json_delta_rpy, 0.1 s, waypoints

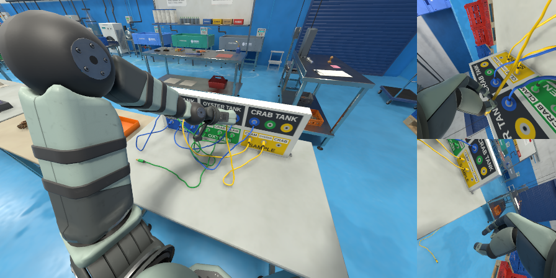R 470 -275 1077, 8 -19 -98, 90 43 -1, 11, tips 13 23 104, 13 56 105, 5 36 62, -9 34 55. L 568 261 1042, 77 32 -55, -41 91 -4, 0, tips 12 -30 104, 13 -47 105, 6 -38 52, -8 -36 47. Base. Head 35 41. Camera 122 49 1369, 61 43 -66, 57 -82 0

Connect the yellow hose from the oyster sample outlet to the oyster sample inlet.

{"right": {"position": {"x": -0.1, "y": -0.7, "z": -0.1}, "thumb": {"thumb_x": -0.4, "thumb_y": -0.6, "thumb_z": -0.1}, "index": {"index_x": -0.1, "index_y": -0.3, "index_z": 0.0}, "middle": {"middle_x": 0.0, "middle_y": 0.1, "middle_z": 0.5}, "ring": {"ring_x": 0.0, "ring_y": 0.3, "ring_z": 0.2}}, "left": {"position": {"x": -4.1, "y": 58.2, "z": -20.0}, "rotation": {"roll": -0.9, "pitch": 2.4, "yaw": -2.4}, "thumb": {"thumb_x": 1.2, "thumb_y": -10.5, "thumb_z": -3.4}, "index": {"index_x": 1.7, "index_y": 11.0, "index_z": -4.1}, "middle": {"middle_x": 0.0, "middle_y": 0.5, "middle_z": 0.6}, "ring": {"ring_x": 0.0, "ring_y": 0.4, "ring_z": 0.3}}, "base": {"forward": 0.1, "left": 0.0, "turn_left": 0.0}, "head": {"pan": -0.7, "tilt": 0.0}}
